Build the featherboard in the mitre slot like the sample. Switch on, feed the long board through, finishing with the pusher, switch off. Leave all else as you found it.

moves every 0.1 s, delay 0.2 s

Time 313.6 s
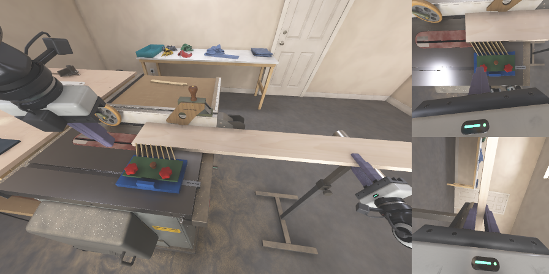C544 R650614338512500599500400500019e640550232 L438571315500595531600499500000e375534262 E500544

R487500502
R475500503
R463500505
R456500506
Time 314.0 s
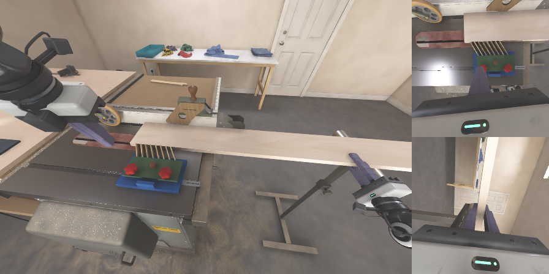C544 R647614338512500599500400500019e639550232 L438571315500595531600500500000e374534262 E500544

R452500506e498507510
R452500506e497509512
R452500506e497509512
R453500506
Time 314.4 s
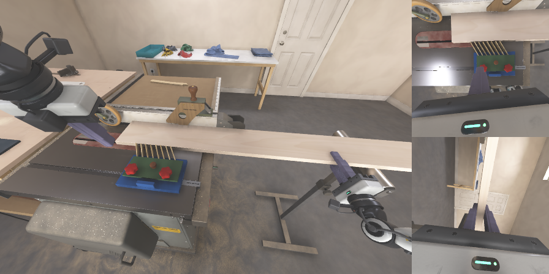C544 R628614340514500599500400500019e639552235 L438571315500595531600500500000e375534262 E500544

R452500507
R448500507
R448500507
R446500507
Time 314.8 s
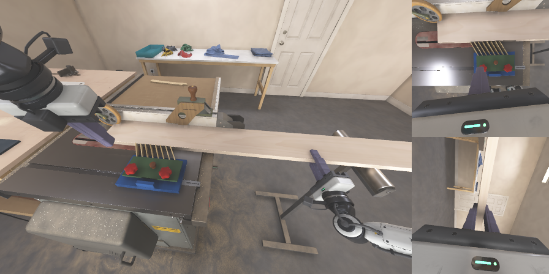C544 R609614343514500599500400500019e637558241 L438571315500595531600500500000e374534262 E500544

R449499507
R450499507e485519523
R450499508e482519524
R449499508e480521523
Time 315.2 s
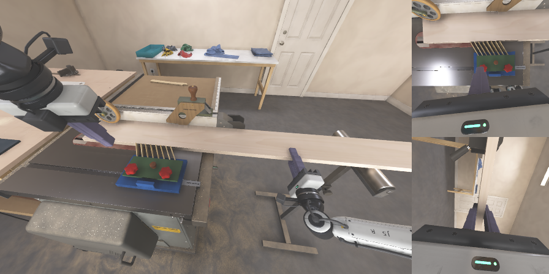C544 R589614345514500599500400500019e632567249 L438571315500595531600500500000e374534262 E500544

R450499507e477521522
R450499507e475521522
R450499507e473520521
R449499508e470519521
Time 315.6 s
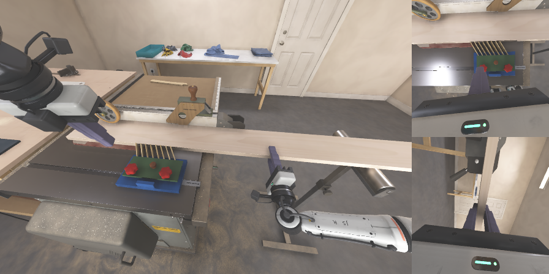C544 R571614347514500599500400500019e623576259 L438571315500595531600500500000e374534262 E500544

R450499508e468518520
R451499507e467517518
R454499507e468514516
R458499506e470511513
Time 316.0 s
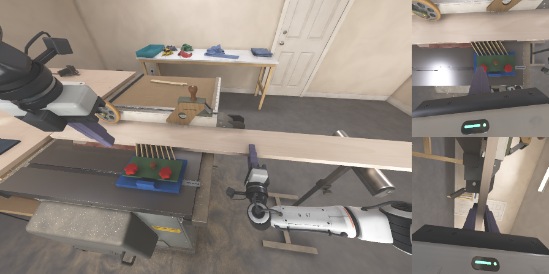C544 R548614350514500599500400500019e609586268 L438571315500595531600500500000e374534262 E500544

R467499505e477507510
R477499504
R487499503
hold
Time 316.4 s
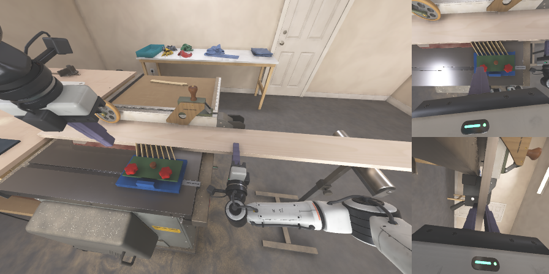C544 R533614352514500599500400500019e596591274 L438571315500595531600500500000e375534262 E500544

hold
hold
R497499501500498501529
hold
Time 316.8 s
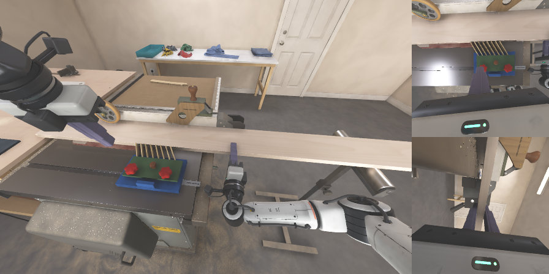C544 R532614352514500599500400500019e594592275 L438571315500595531600500500000e374534262 E500544

hold
hold
R500500501500499500500
R501500501
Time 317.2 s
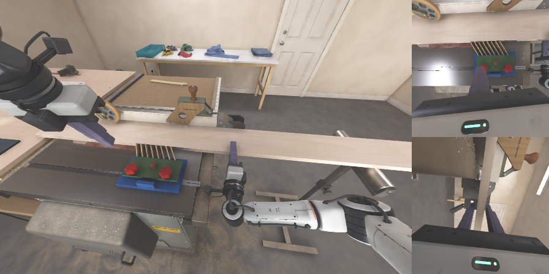C544 R531614352512500599500400500044e594592275 L438571315500595531600499500000e375534262 E500544

hold
hold
R504500500
R516500498
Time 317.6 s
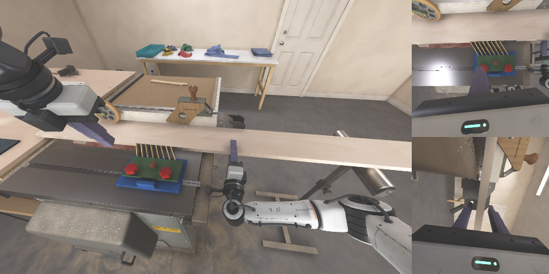C544 R531614352512500599500400500048e594592275 L438571315500595531600499500000e375534262 E500544

R530501496
R545501495
R555500494e544478481
R560500493e544473478
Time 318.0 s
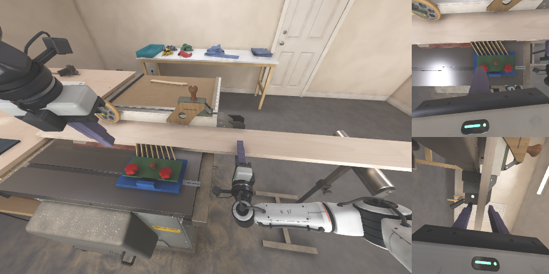C544 R540614351512500599500400500048e600590272 L438571315500595531600499500000e375534262 E500544

R561500492e541472474
R561500492e537472471
R561500493e533471470
R561500493e528470471
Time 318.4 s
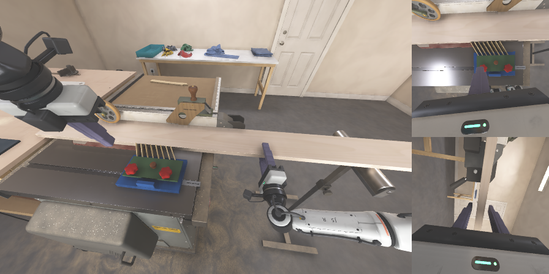C544 R567614348512500599500400500048e619579262 L438571315501595531600499500000e375534262 E500544

R561501492
R561500492
R561500493
R561500493
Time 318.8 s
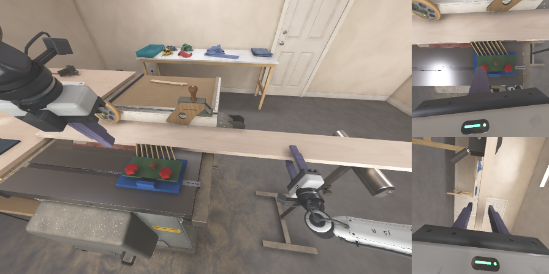C544 R594615345511500599500400500048e632566249 L438571315500595531600499500000e375534262 E500544

R561501492
R561500492
R560500493
R559501493
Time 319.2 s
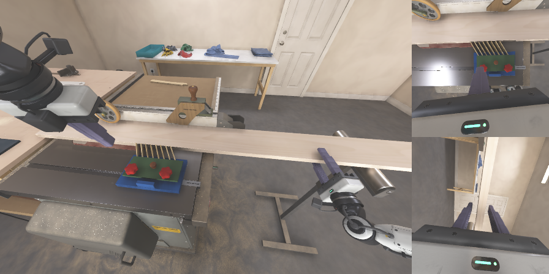C544 R617615342511500599500400500048e638556238 L438571315500595531600499500000e375534262 E500544

R555500493
R543500494
R528500496
R514500499
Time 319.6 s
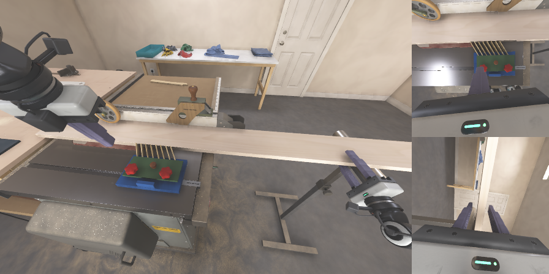C544 R643615339511500599500400500048e639550233 L438571315500595531600499500000e375534262 E500544

R504500500
hold
hold
hold
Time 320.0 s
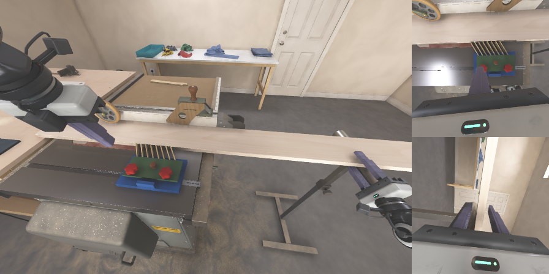C544 R651615338512500599500400500048e640550232 L438571315500595531600499500000e375534262 E500544

R499500500500500500460
R500500500500500500460
R500500500500500500460
hold
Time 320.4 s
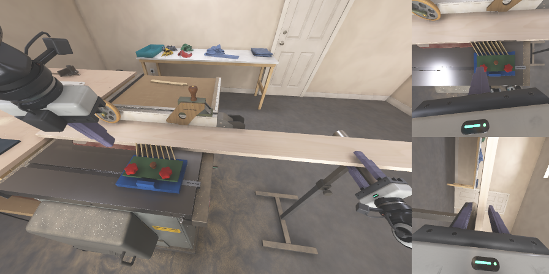C544 R650615338512500599500400500048e640550232 L438571315500595531600499500000e375534262 E500544

R500500500500500500462
hold
hold
hold
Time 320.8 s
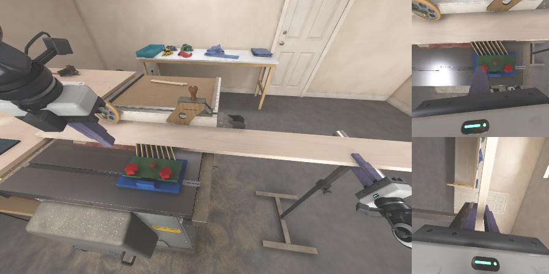C544 R650614338512500599500400500019e640550232 L438571315500595531600499500000e375534262 E500544

hold
hold
R498501500
R489501501
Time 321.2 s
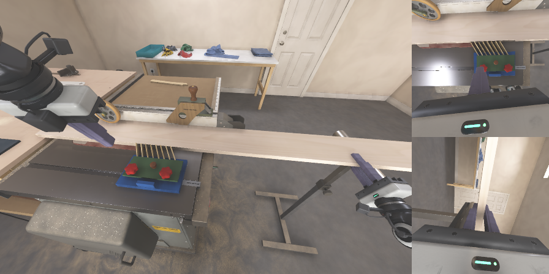C544 R650614338512500599500400500019e640550232 L438571315500595531600499500000e375534262 E500544

R477501503
R461501505
R452501507
R448500508
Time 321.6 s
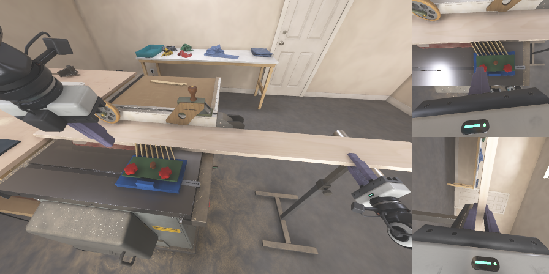C544 R645614338513500599500400500019e639550232 L438571315500595531600500500000e374534262 E500544

R448500507e497509513
R448500507
R447500508
R447500508
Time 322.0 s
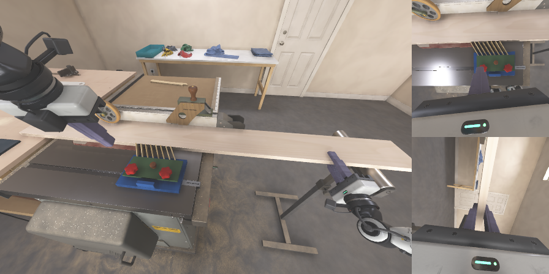C544 R628615340514500599500400500019e639553235 L438571315500595531600500500000e374534262 E500544

R447500507
R446500507
R446500507
R447500507e487520523
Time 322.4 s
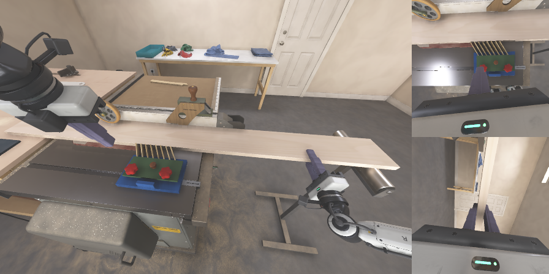C544 R606615343514500599500400500019e636559242 L438571315500595531600500500000e374534262 E500544

R447500506e485520524
R447500507e482522523
R447499507e479523523
R447499506e477522523
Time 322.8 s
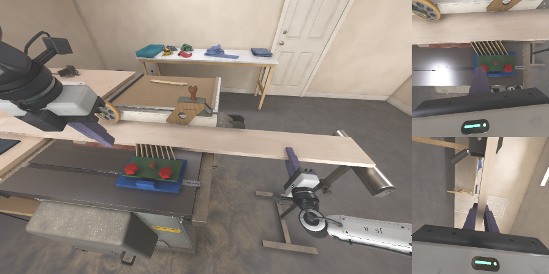C544 R585614346514500599500400500019e631568251 L438571315500595531600500501000e374534262 E500544

R447499506e475522523
R447499506e472521522
R447499507e470521521
R448499507e468519520
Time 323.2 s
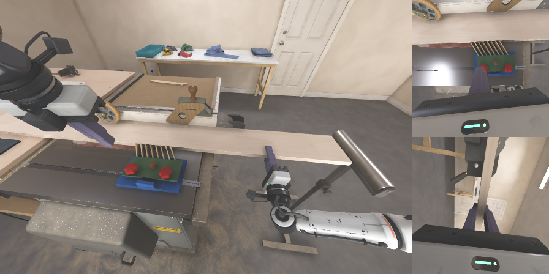C544 R567614348514500599500400500019e621578261 L438571315500595531600500500000e374534262 E500544

R449499506e467517519
R451499506e466515517
R454499505e468513514
R463499504e474509510
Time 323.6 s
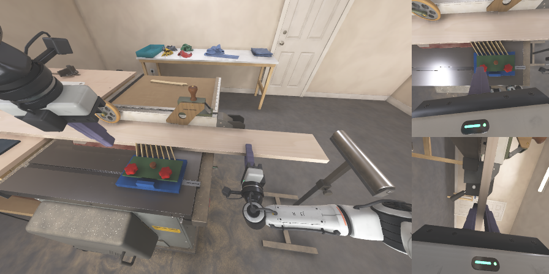C544 R547614350514500599500400500019e606587270 L438571315500595531600500500000e374534262 E500544

R472499503e482506507
R483499502
hold
hold
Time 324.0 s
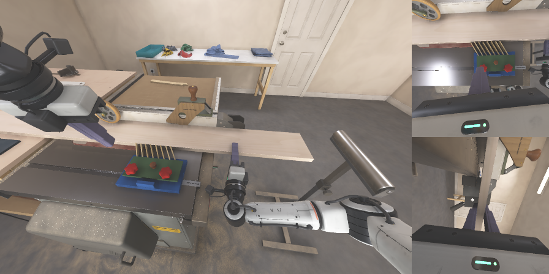C544 R532614352514500599500400500019e595592274 L438571315500595531600500500000e374534262 E500544

hold
hold
hold
R495499500500498500529
